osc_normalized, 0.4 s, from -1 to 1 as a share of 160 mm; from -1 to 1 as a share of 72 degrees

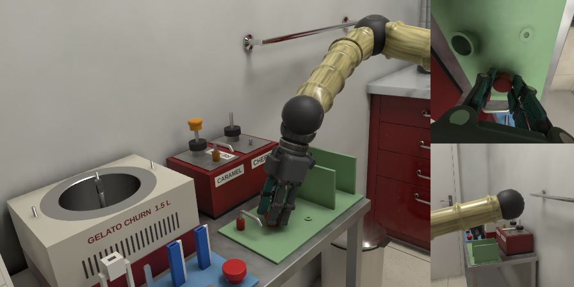R 562 211 44, 17 30 -94, -88 48 0, 35. Camera 117 805 496, 67 -65 -34, -72 -69 -10

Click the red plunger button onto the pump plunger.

[0.178, -0.114, 0.462, -0.002, 0.000, -0.099, 0.55]
